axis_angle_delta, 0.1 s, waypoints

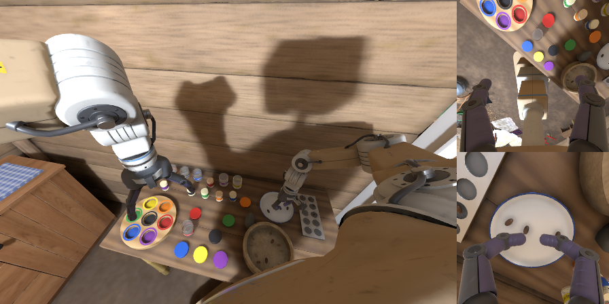R 262 -462 51, 0 0 -100, 15 99 0, 18, tips 0 -18 130, 0 17 130. L 348 -16 390, 0 0 -100, 0 -100 0, 126, tips 0 75 146, 0 -74 147. Base. Head -32 42. Camera 86 -48 745, 63 -39 -67, -53 -85 0

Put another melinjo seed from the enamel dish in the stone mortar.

right position: 0.8 -1.4 -0.6; rotation: -0.09 -0.22 0.97 1.4; index: 0.0 0.1 0.0
left position: 0.0 0.0 0.0
base: 0.0 -0.1 0.0
head: 0.4 0.1
